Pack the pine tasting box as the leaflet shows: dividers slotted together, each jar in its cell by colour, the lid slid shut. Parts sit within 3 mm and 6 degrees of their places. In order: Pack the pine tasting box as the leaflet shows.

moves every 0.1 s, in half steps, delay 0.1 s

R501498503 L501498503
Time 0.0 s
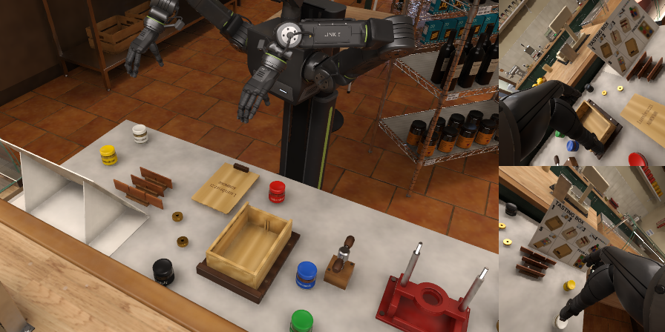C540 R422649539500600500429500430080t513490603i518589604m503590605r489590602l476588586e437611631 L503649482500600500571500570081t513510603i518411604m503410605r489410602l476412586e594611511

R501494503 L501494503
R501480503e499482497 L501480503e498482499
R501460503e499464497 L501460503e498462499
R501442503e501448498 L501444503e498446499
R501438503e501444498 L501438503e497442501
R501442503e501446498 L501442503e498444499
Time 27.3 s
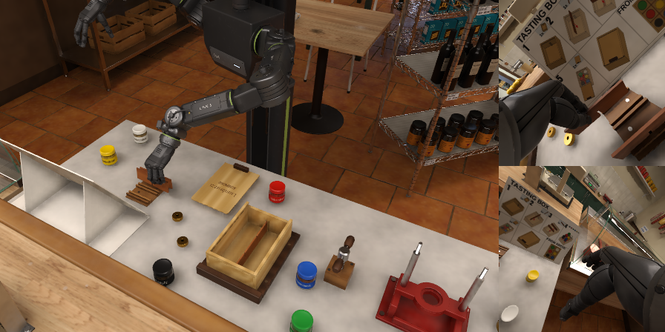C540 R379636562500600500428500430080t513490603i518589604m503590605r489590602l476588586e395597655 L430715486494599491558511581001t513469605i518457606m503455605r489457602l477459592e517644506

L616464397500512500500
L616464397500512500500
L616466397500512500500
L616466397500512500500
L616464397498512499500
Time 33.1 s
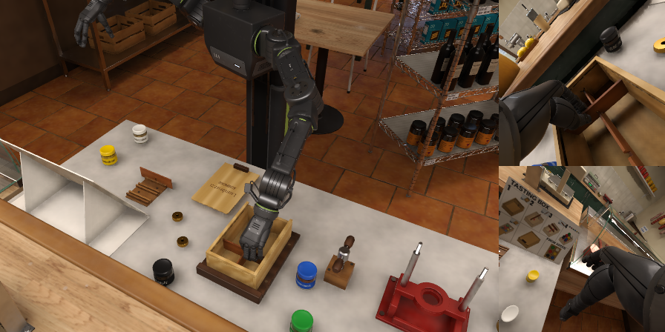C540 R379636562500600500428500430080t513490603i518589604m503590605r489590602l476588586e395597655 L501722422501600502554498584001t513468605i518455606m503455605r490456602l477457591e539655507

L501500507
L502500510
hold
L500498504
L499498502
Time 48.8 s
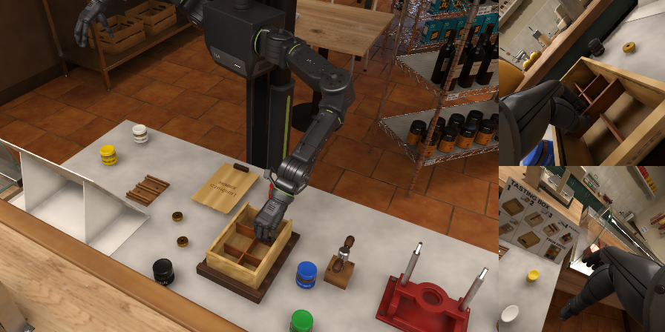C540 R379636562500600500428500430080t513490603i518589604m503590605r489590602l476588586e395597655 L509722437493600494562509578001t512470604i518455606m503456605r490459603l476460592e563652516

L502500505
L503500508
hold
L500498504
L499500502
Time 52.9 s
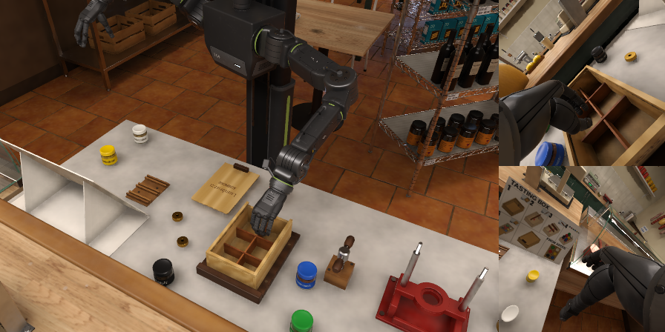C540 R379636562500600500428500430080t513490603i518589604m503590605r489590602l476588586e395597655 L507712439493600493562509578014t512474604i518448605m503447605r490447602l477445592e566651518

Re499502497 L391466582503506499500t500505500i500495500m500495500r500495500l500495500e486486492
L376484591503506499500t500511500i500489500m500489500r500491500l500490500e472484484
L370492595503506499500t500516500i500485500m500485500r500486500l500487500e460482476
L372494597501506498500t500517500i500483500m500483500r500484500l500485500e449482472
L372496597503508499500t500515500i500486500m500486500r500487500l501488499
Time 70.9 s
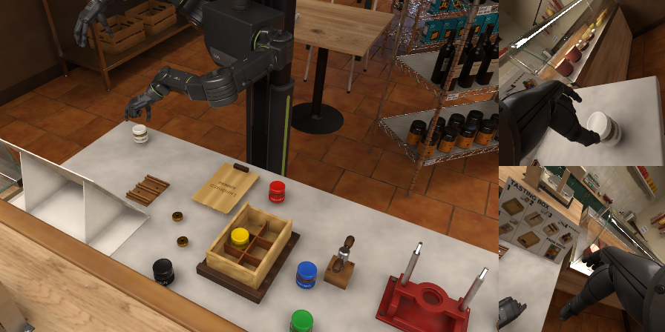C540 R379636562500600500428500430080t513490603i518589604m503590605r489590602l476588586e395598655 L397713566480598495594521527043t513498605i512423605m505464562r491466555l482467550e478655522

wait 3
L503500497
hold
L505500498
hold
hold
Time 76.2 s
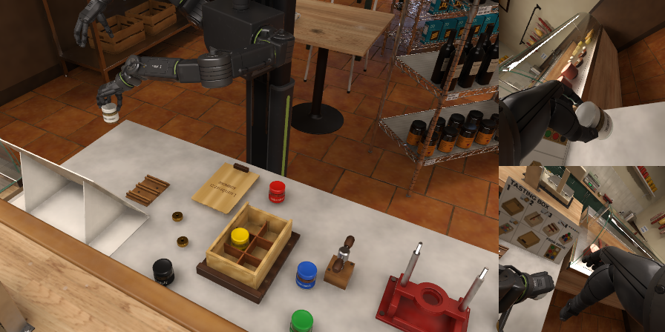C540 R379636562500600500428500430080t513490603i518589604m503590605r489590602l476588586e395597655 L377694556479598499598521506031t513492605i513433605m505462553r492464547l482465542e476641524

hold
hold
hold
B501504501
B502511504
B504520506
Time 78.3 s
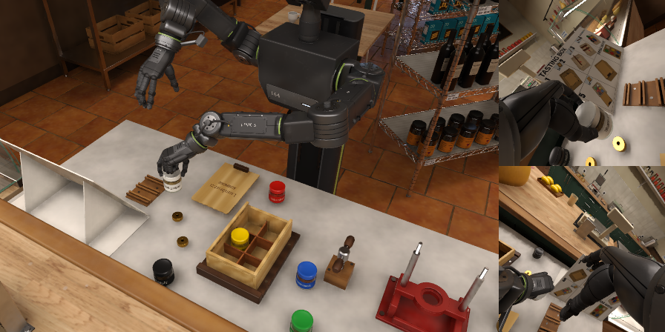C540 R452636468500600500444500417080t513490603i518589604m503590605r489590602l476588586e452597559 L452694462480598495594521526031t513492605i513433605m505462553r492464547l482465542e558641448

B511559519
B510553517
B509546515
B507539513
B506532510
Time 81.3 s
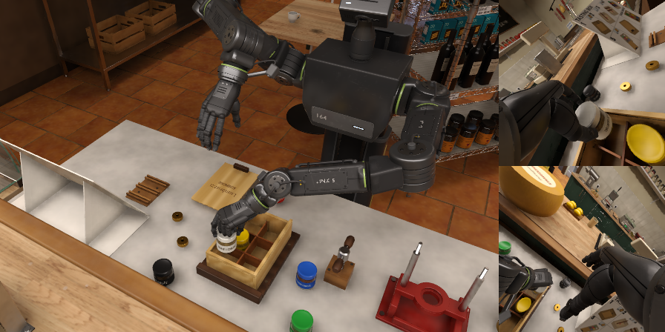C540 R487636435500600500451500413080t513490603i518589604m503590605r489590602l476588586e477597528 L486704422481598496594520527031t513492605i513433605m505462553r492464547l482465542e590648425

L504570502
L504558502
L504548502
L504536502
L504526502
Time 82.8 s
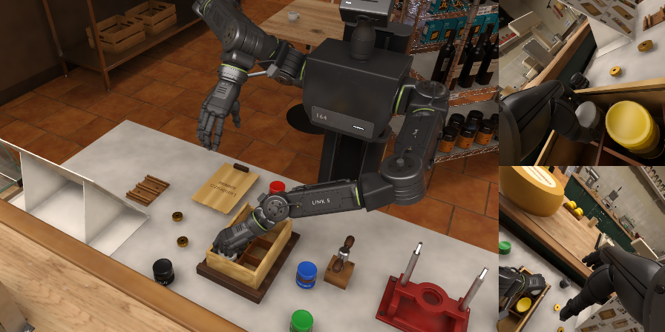C540 R487636435500600500451500413080t513490603i518589604m503590605r489590602l476588586e477597528 L486722422481598496594520527035t513494605i512431605m505462553r492464547l482465542e588659427

L511470505t500499500
L517450507
L521430513500502500500i501499500m500500501r500500501l500500501
Re500504496 L524412525501508498500i500498500m500501505r500500503l500501503e523434486
L536416554502518494500m500502506r500501503l501502503
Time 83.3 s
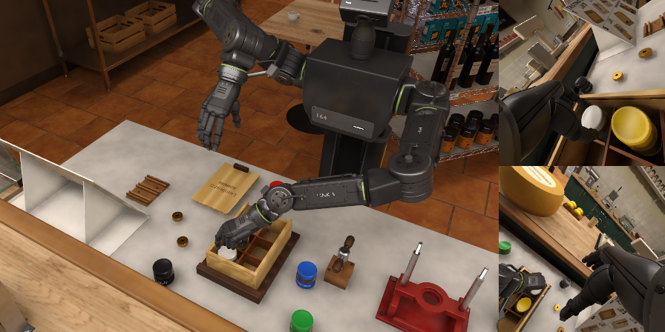C540 R487636435500600500451500413080t513490603i518589604m503590605r489590602l476588586e477597528 L489712424480598496594520526035t513493605i513429605m505463554r492464548l481465544e592653424

L550440591501530492500m500501506r500502505l500501503
L564468621500540489500t499505500i500494500m500500505
L572488637501548487500r500500503l500500501e525466493
L574498642499550487500r500500502l501500501e516464498
L574502647500550485500r500500502l501500501
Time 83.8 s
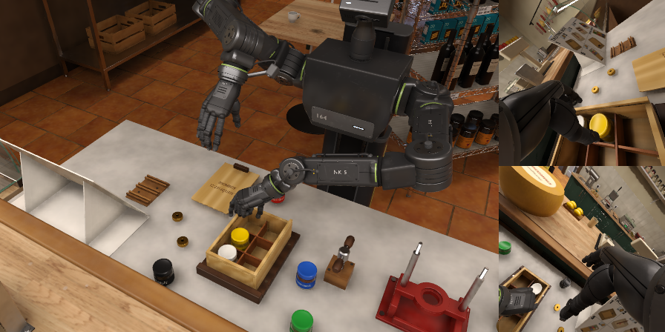C540 R487636435500600500451500413080t513490603i518589604m503590605r489590602l476588586e477597528 L499704443485599500599515504041t513497605i513424605m505464562r492466553l482467547e597644422

L576504648499550487500l500500501
L576506648499550487500l500500501
L575508645497550486500l500500501
L573512640497548486500l500500501e469482513
L564518625497544488500l500500501
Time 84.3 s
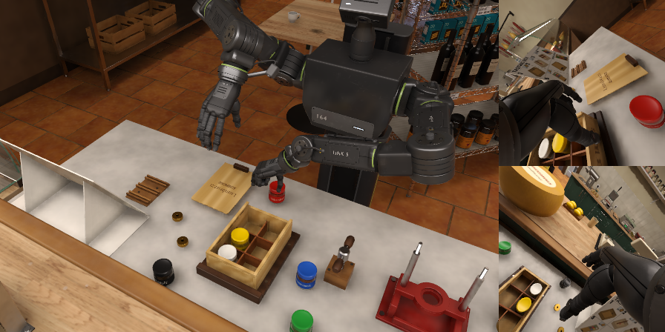C540 R487636435500600500451500413080t513490603i518589604m503590605r489590602l476588586e477598528 L515705475495600501594505468042t512498605i513423605m505464562r492466555l482467548e596639424

L553528601498536490500l500500501
L537536570499524493500
L522540540l501500501
L512532518501506498500
L504520506
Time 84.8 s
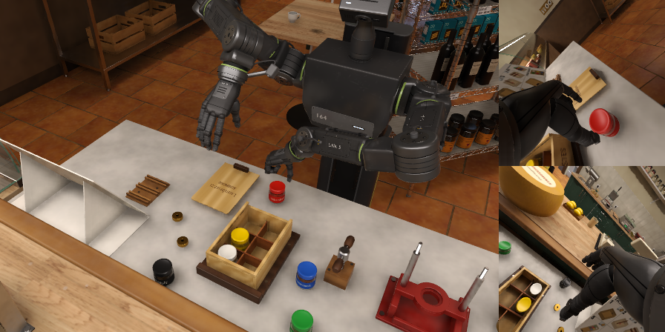C540 R487636435500600500451500413080t513490603i518589604m503590605r489590602l476588586e477597528 L522712488500600500588500452042t512498605i513423605m505464562r492466555l482467550e590642425

hold
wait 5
L503498499
hold
hold
hold
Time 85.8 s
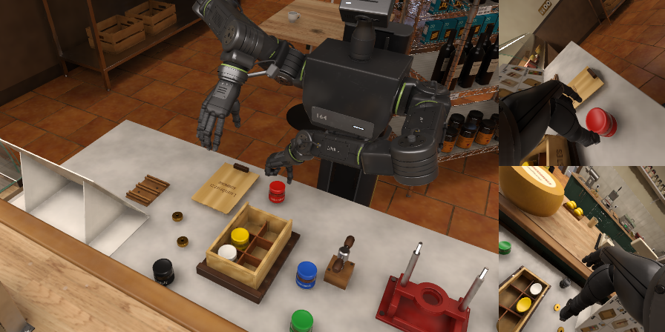C540 R487636435500600500451500413080t513490603i518589604m503590605r489590602l476588586e477597528 L522713488500600500588500452042t512498605i513423605m505464562r492466555l483467550e590643425

L502512501
L501524503
L501540503
L501546503
L502544501
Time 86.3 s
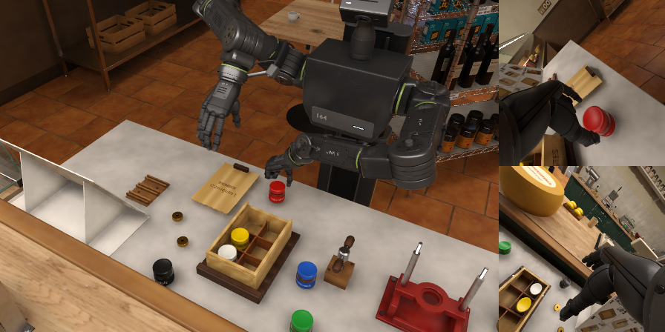C540 R487636435500600500451500413080t513490603i518589604m503590605r489590602l476588586e477597528 L522718488500600500588500452042t512498605i513423605m505464562r492466555l483467550e589647425

L502536501
hold
L504510502
hold
Lt500499500i500502500
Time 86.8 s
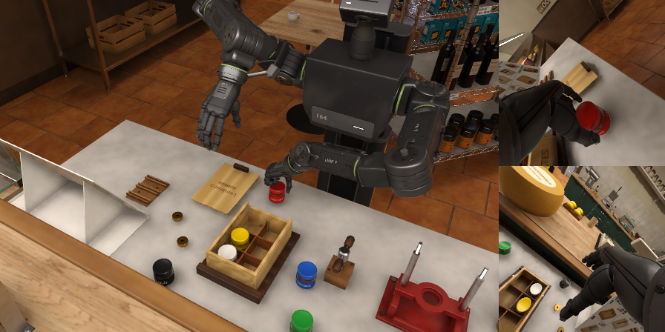C540 R487636435500600500451500413080t513490603i518589604m503590605r489590602l476588586e477597528 L522723488500600500588500452042t512498605i513423605m505464562r492466555l483467550e589652425

Lt500493500i500508500
Lt500490500i500512500
Lt500490500i500511500
Lt500491500i500501500
Lt501500500i500503500
Lt501495499i501509499m500500498r500500498l500500498
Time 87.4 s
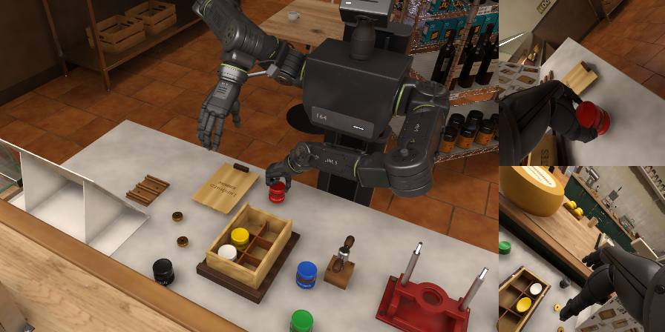C540 R487636435500600500451500413080t513490603i518589604m503590605r489590602l476588586e477597528 L522723488500600500588500452031t512491605i512431606m505464562r492466555l483467550e589652425

Lt501492499i501514498m500500497
Lt500490499r500500497l500500498
Lt500486499i501513499m500500497l500500498
Lr500500498
Lm500500497r500500498l500500498
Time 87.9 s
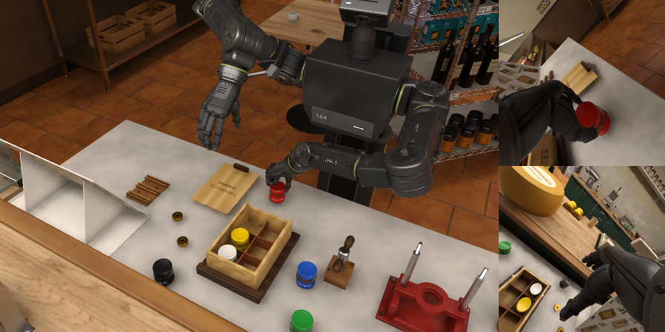C540 R487636435500600500451500413080t513490603i518589604m503590605r489590602l476588586e477597528 L522723488500600500588500452031t513491605i512433605m505464558r492466552l482467547e589652425

Lr500500498
hold
Lm500500498r500500498l500499498
L502492501e497488501
L502478501e497476503
L502454501499498502500m500499499r500499499l500499499e503456499
L501424498e509436499
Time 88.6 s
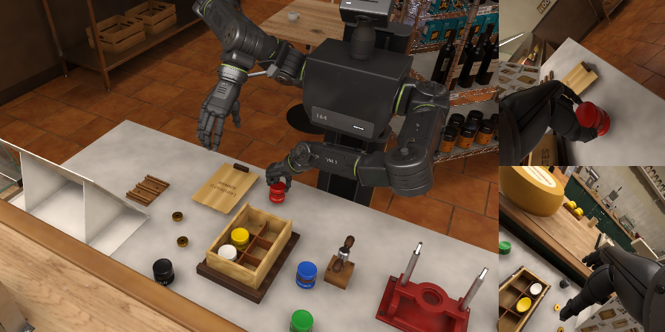C540 R487636435500600500451500413080t513490603i518589604m503590605r489590602l476588586e477597528 L522722488500600500588500452030t512491605i512433606m505464554r492466549l482466544e589650425

L497408477500488500500
L488406441500470500500m500499499r499499499
L480418404500452500500
L476432379500440500500
L473446365500434500500e551472487
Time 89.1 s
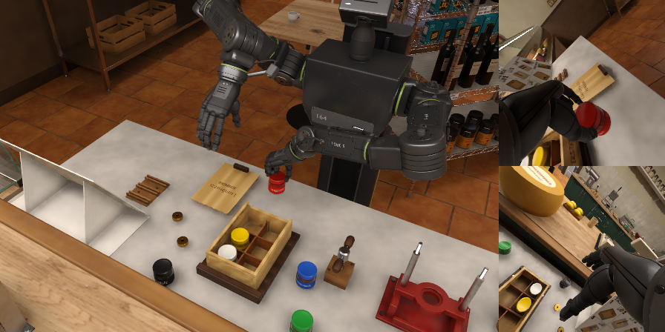C540 R487636435500600500451500413080t513490603i518589604m503590605r489590602l476588586e477598528 L520705478500600500595500468031t512491605i512433606m505462553r491465547l482465543e597637424

L471458359500432500500e541478491
L470464357500430500500e531482494
L470468357499430502500e518486499
L471470359497432501500
L472476366497434501500
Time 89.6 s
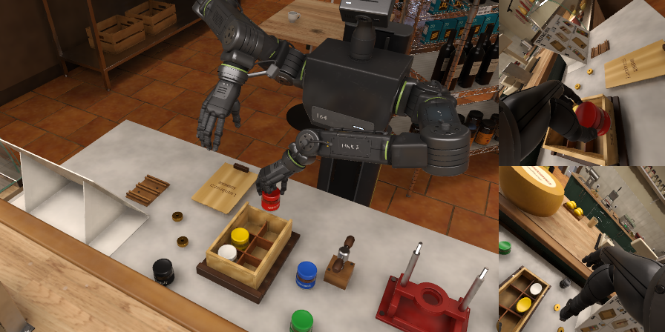C540 R487636435500600500451500413080t513490603i518589604m503590605r489590602l476588586e477597528 L514697453500600501599500510031t512491605i512433606m505462553r491465547l482465543e603633422

L476488383497442501500
L480506409499454502500
L486520440497470501500
L494530469498484499500
L498526488
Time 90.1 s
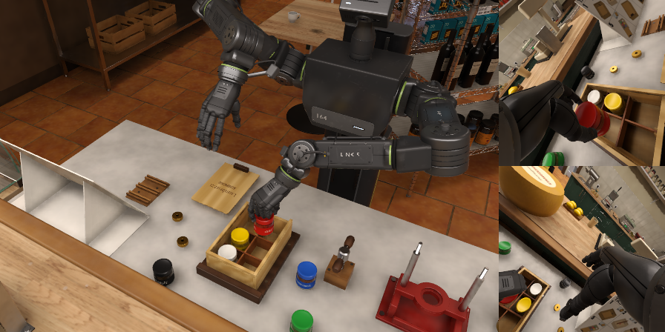C540 R487636435500600500451500413080t513490603i518589604m503590605r489590602l476588586e477597528 L509696430499600501589500546031t512491605i512433606m505462553r491465547l482465543e602634422

hold
hold
hold
hold
L504514502501500503500
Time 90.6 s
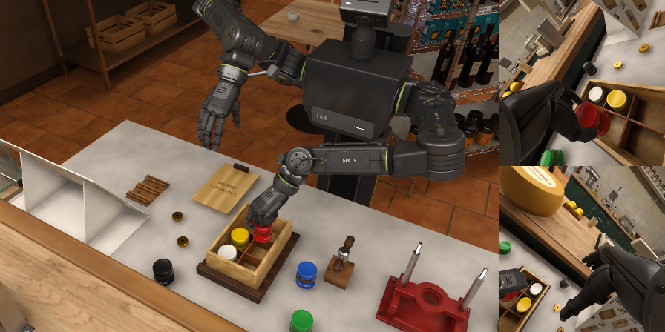C540 R487636435500600500451500413080t513490603i518589604m503590605r489590602l476588586e477597528 L509699429500600500587500549031t512491605i512433606m505462553r491465547l482465543e601637422

L504532502502500505500e502518496
L504558502
L502574501
L502576501
L502570501
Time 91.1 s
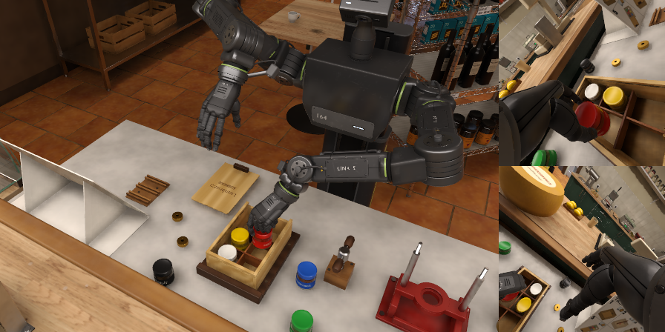C540 R487636435500600500451500413080t513490603i518589604m503590605r489590602l476588586e477597528 L509709429498600501587501549031t512491605i512433606m505462553r491465547l482465543e600643422

L504558502
L503548503499500502500e491534501
L503536503e494524499
L501526503e493514501
hold
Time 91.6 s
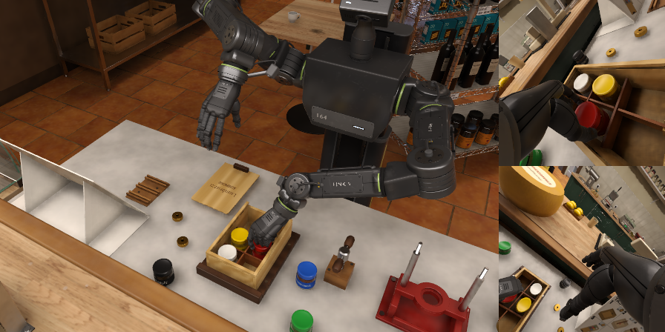C540 R487636435500600500451500413080t513490603i518589604m503590605r489590602l476588586e477597528 L509719429497600501587502549031t512491605i512433606m505462553r491465547l482465543e600649422

hold
hold
hold
Ri499500500m500494500r500499500
Ri498500500m500472495r500483501l501493503
Ri496500500m501453477r501456489l503469505
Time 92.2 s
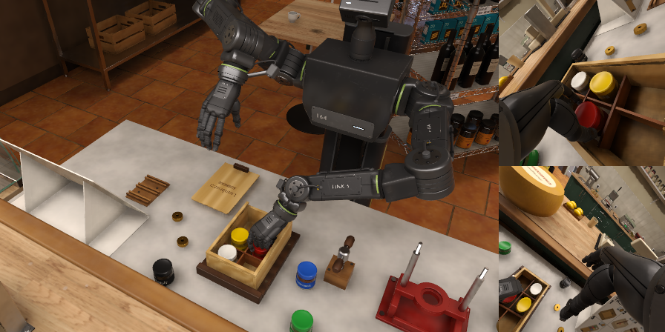C540 R487636435500600500451500413080t513490603i518589604m503588605r489590602l476588586e477597528 L509721429497600501587502549031t512491605i512433606m505462553r491465547l482465543e599650422

Ri496500500m502458464r502448464l506449488
Rm502478468r502466456l505456464
Rm501494482l504480461
Rm500498494r500499487l500498478
Rm500500495r500500496l500501493
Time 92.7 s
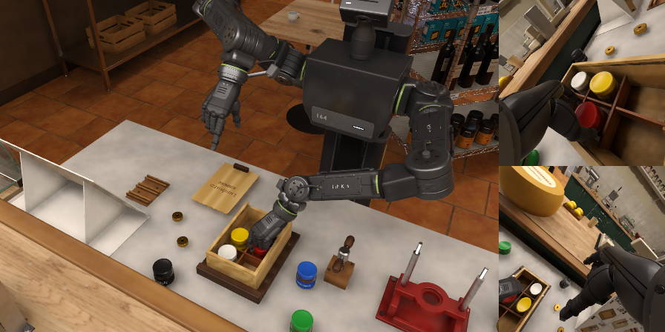C540 R487636435500600500451500413060t513489603i513588604m505537566r492533559l482532554e477597528 L509721429497600501587502549031t512491605i512433606m505462553r491465547l482465543e599650422

L502500501t501490499i501510498r500499500
Rm500500498r500500499 Lt500497500i500503500
Rl500500499 Lt500501500i500499500r500501500
Lt500501500i500499500r500501500
Lt500502500i500498500
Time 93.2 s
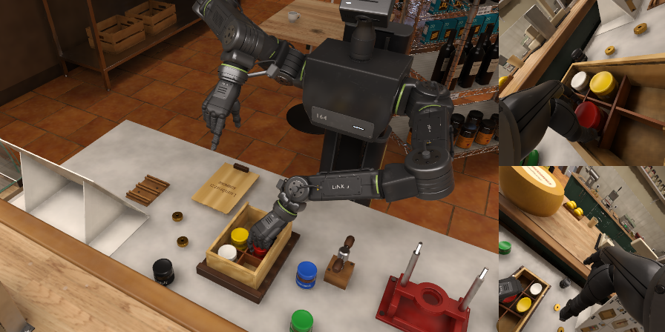C540 R487636435500600500451500413060t513489603i513588604m505537563r492533556l482533550e477597528 L509721429497600501587502549034t512493605i512431606m505462553r491465547l482465543e599650422

Lt500502500
R502498501t500503501i500497501 L504498502
R505490493t500508501i500492501 L504488502t501500500i500498500m500501503r500500502l500500501
R506484481497496501500t500511501i500494501 L502476501t500499500m500500505r500501505l500502504
R511496453497492503500t500506500 L502454501t500499500m500500505l500501503
R518518423494488504500t500504500i500502499 L504434500t500499500m500500505l501502503
R524546397492486503500i500503498 L519408497m500501504r500500502l501501503
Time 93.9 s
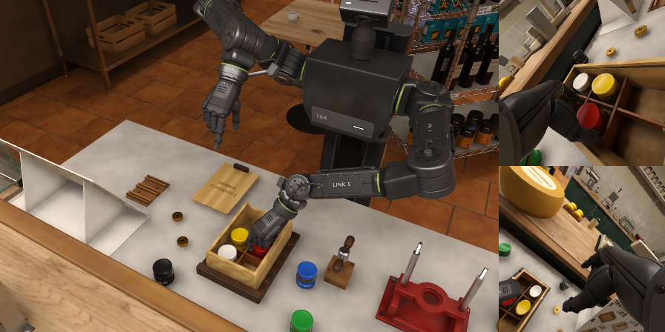C540 R488634432500600499452499412045t513499605i513578607m505536563r492533556l482533550e478597526 L509718429497600501587502549036t512494605i512429606m505462557r492466552l482466546e600648422

R529566382491482505500i500503498 L541394491m500501504e550428495
R535578378490482504500i500503498 L575394482r500500502
R541584378490480504500i500503498 L607404474r500500502l500500501
R553586386488480503500t500508500i499500500m500500499r500501499e541552400 L631416469501500498500l500500501
R564588390488480503500t500501500i500506498m501500500 L640424466
